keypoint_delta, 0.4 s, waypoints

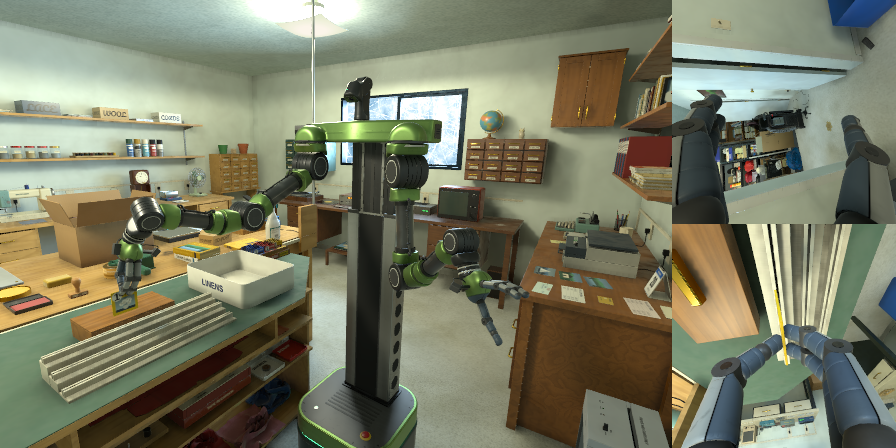R -607 413 948, -9 96 -28, 82 -9 -56, 0, tips 0 -8 145, 12 7 147, -12 8 146. L 411 391 762, 30 31 -90, -10 95 29, 126, tips 0 75 145, 12 -74 147, -12 -74 147. Base. Camera 587, 0 22 98, 100 -1 0

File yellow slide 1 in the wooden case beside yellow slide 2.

R441476654498497494498497495t500508496i500493496m500493497 L500500501499499499499499499
